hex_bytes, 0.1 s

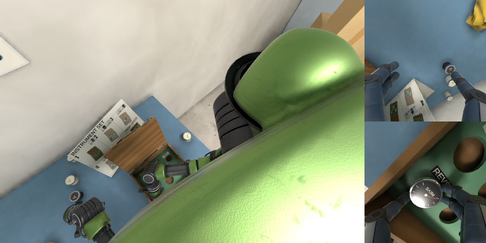R -143 950 33, 0 100 0, -13 0 99, 56, tips 0 -36 145, 12 39 146, -12 35 146. L -450 804 -51, -21 98 4, -97 -20 -17, 105, tips 0 62 146, 12 -60 147, -12 -60 147. Base. Head -43 62. Camera 1002, 0 88 47, 100 0 0

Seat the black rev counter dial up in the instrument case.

8008008008008008007A18007AE8008008468008008507FE7648CB88183980684A39A8007D080680080E80580080E805800800800800800
